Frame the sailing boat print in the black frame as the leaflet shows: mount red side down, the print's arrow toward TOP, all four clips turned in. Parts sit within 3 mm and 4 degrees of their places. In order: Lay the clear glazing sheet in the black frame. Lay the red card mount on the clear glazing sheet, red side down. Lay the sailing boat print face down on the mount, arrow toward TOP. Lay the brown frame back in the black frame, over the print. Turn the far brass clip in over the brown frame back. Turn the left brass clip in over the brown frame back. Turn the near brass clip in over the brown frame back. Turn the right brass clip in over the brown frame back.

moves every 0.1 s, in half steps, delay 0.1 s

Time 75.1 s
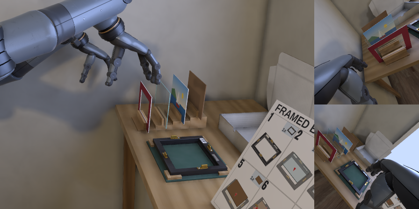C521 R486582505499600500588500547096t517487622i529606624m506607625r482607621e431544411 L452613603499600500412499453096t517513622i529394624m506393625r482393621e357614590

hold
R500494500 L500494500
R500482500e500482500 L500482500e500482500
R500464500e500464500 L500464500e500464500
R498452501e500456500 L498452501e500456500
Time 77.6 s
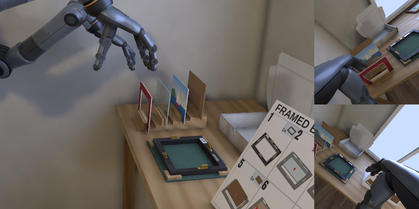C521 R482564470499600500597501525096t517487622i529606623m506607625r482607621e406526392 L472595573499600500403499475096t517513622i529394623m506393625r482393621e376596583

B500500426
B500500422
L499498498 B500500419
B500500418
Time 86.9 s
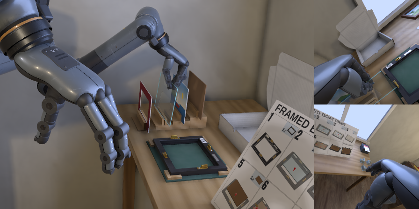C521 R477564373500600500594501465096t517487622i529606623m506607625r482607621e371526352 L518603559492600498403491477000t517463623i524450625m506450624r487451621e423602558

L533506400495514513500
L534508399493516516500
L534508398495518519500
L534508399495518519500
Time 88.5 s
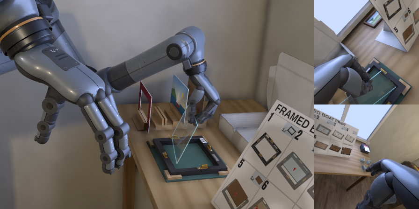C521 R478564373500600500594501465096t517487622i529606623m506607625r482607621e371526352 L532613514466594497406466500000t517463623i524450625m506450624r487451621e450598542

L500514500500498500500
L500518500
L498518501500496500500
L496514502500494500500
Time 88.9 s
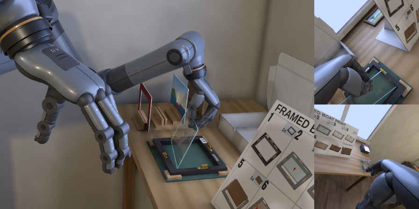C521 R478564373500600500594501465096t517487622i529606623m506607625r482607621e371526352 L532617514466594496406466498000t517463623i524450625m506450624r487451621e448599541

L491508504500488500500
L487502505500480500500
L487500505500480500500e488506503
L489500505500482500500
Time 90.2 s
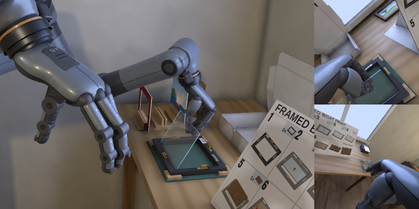C521 R477564373500600500594501465096t517487622i529606623m506607625r482607621e371526352 L532622516471596492407470479001t517466624i524448625m506449625r487449622e443601541

L514540503505494491500t500502500i500498500m500497500r500497500
L514540503504498490500t500507500i501491500m500490500r499489500
L512544504504500488500t500513499i502482497m500487500r499486499
L510544503502500488500t500518498i502477496m500483500r498482500
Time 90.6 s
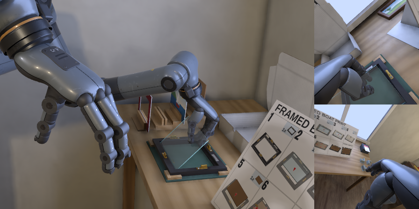C521 R477564373500600500594501465096t517487622i529606623m506607625r482607621e371526352 L535631517478598495405478476018t517474624i525439626m506439625r486439621e441602542

L510536503503500490500t500520499i503475496m500485500r498483500
L507526501503500492500t500517500i502483500m500484500r498482500
L505520502501500493500i501490502m500484500r499485500
L507510501t500503500i500497502
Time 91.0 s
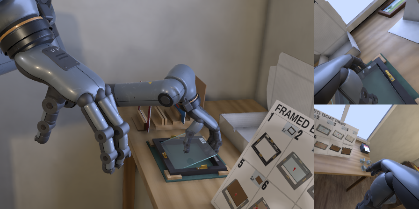C521 R478564373500600500594501465096t517487622i529606623m506607625r482607621e371526352 L537637517484599496404483476059t517494623i527415623m506422625r484420621e439603543

L510502503t500499500
L512498504
L510500504
L510498504
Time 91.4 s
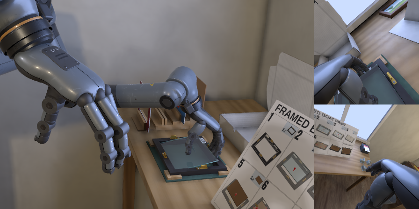C521 R478564373500600500594501465096t517487622i529606623m506607625r482607621e371526352 L539638518485599496404484476064t517494623i527413625m506413625r484413621e439603543

L512494504
L512482502
L510470503
L505454502
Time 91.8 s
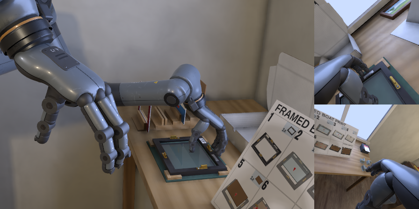C521 R478564373500600500594501465096t517487622i529606623m506607625r482607621e371526352 L542634518485599496404484476064t517494623i527413625m506413625r484413621e442602542

L500444500
L500462500
hold
L500500500
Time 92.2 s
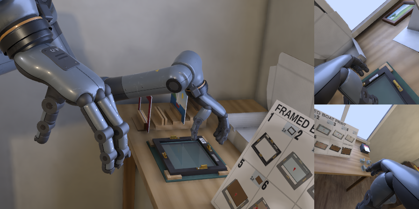C521 R477564373500600500594501465096t517487622i529606623m506607625r482607621e371526352 L542627518485599496404485476064t517494623i527413625m506413625r484413621e444601542

L500500500
L497498503500502500500t500496500i500503500m500503500r500502499
L489490515500518500500t500490500i499508500m500508500r501508499
L479482533501538497500t500487500i499512500m500512500r501512500
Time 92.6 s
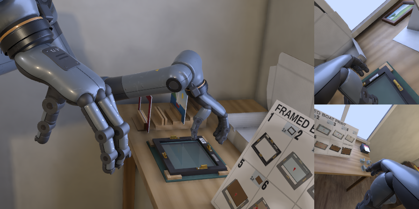C521 R478564373500600500594501465096t517487622i529606623m506607625r482607621e371526352 L541626520485599497403484481057t517490623i527416625m506416625r484416621e443601544

L467474550501558497500t500488500i499512500m500512500r501512500
L458468561499570498500t500490500i499510500m500510500r501510500
L458464565499576498500t500498500i500502500m500501500
L457464563499576498500t500502500i500502500m500502500r500501500
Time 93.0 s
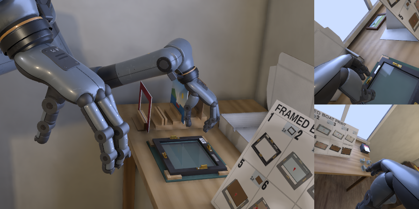C521 R477563373500600500594501465096t517487622i529606623m506607625r482607621e371526352 L533619532487599504405486529033t517478624i526429625m506429625r485429621e436598559

L457464563499576498500t500498500i500502500m500502500r500501500
L458464565497578499500t500495499i500505499m500503499r500501500
L458468565497576499500t500498500i500502500m500502500
L456472566497576499500t500498500i500501500m500501500
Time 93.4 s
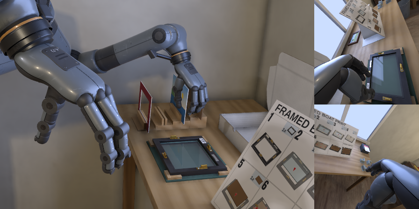C521 R478564373500600501594501465096t517487622i529606623m506607625r482607621e371526352 L524612546493599509436488576028t517476623i525432624m506430624r485430621e432591573

L456476566498576501500t500492499i500504500m500503500
L456480568498578501500t500499500i500501500m500501500e503452549
L456486568498578501500i500499500e497426566
L456492568498576501500i500497500m500499500e494402576
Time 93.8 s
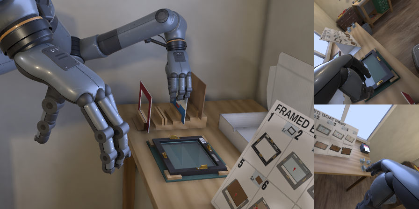C521 R478564373500600501594501465096t517487622i529606623m506607625r482607621e371526352 L515608560500599510489490599025t517474623i525433624m506432624r485431621e432580584

L456496568496576502500m500499500e497392571
L456498568497576503500e504390557
L458500567499574503500e507390543
L459500564498574501500e510390530
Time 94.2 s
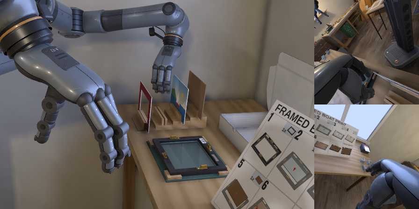C521 R477563373500600500594501465096t517487622i529606623m506607625r482607621e371526352 L506607575504600507545492589028t517475623i526431624m506431624r485431621e431556597

L458500565499576503500e512392519
L458500565499576503500e515394509
L460500562499572503500e510424503
L463500556499566503500e500448500
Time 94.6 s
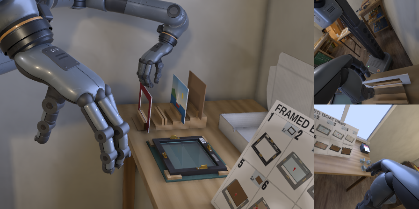C521 R477564373500600500594501465096t517487622i529606623m506607625r482607621e371526352 L497607589505600503585494552028t517475623i526431624m506431624r485431621e434535600

L473500546501552502500e497460499
L482500531500536500500e496476500
L491500515500520500500
hold
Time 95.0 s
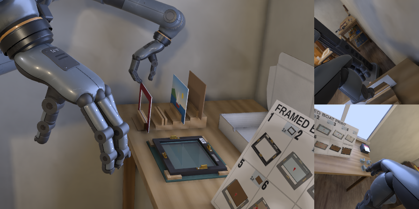C521 R477564373500600500594501465096t517487622i529606623m506607625r482607621e371526352 L493607596505600501596495526028t517475623i526431624m506431624r485431621e433530600

hold
L498514501t500498500i500502500m500503500r500502500
L498528501t500496500i500504500m500505500r500505500
L500530500m500505500
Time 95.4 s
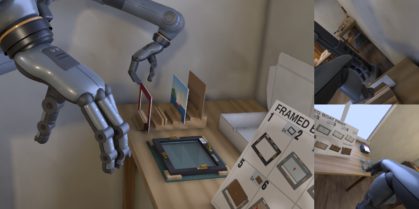C521 R478564373500600500594501465096t517487622i529606623m506607625r482607621e371526352 L492609596505600501597495524026t517474623i525432624m506433625r486432621e433530600

L500526500t500496500i500504500m500505500r500505500
L500524500t500497500i500504500m500505500r500505500
L500522500t500497500i500504500m500505500r500505500
L500512500t500497500i500504500m500505500r500505500
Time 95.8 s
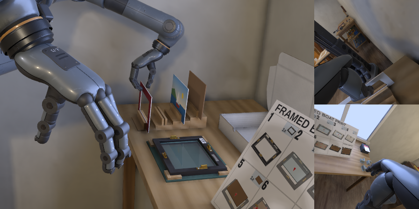C521 R478564373500600500594501465096t517487622i529606623m506607625r482607621e371526352 L492616596505600501597495525014t517470623i525438624m506440625r486439621e435532599

Lt500497500i500504500m500505500r500505500
L500500500t500497500i500504500m500505500r500505500
Lt500496500i500505500m500505500r500505500
Lt500496500i500505500m500504500r500505500
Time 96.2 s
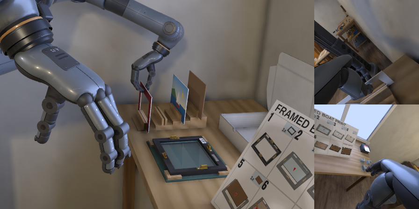C521 R477564373500600500594501465096t517487622i529606623m506607625r482607621e371526352 L492616596505600501597495525006t517466623i525442625m506445625r487444621e435533599

Lt500496500i500505500m500501500
Lt500496500i500505500
Lt500498499i500501499m500503499
Lt501491497i500505498m500505498r500502499
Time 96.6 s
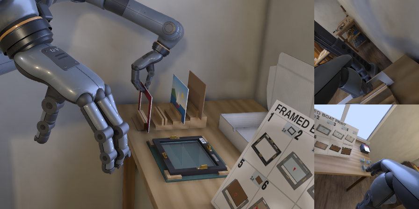C521 R477564373500600500594501465096t517487622i529606623m506607625r482607621e371526352 L492616596505600501597495525000t517463624i524447625m506446625r487447621e435533599

Lt502484494i499508496m500507497r500503499
Lt502482493i499509496r500504498
Lt502482493i499509496m500507496
L500496500
L500474500r500503499e500482500
